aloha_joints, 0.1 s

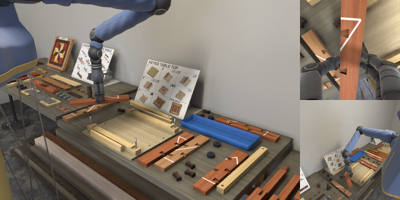R joints 81 42 -115 117 -66 -19 -49, 574 -209 127, 0 -1 -100, -85 -52 1, 51, tips 0 -37 176, 15 37 178, -15 37 178. Torso joints 902. Base. Camera -776 -992 724, 88 31 -37, 32 -95 -2
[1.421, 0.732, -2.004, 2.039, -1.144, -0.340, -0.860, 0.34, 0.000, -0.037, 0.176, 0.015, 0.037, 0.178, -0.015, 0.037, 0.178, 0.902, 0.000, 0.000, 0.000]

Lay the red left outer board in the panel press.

[1.422, 0.772, -1.987, 2.064, -1.170, -0.330, -0.558, 0.24, 0.000, -0.005, 0.165, 0.015, 0.012, 0.171, -0.015, 0.011, 0.171, 0.900, 0.000, 0.000, 0.000]
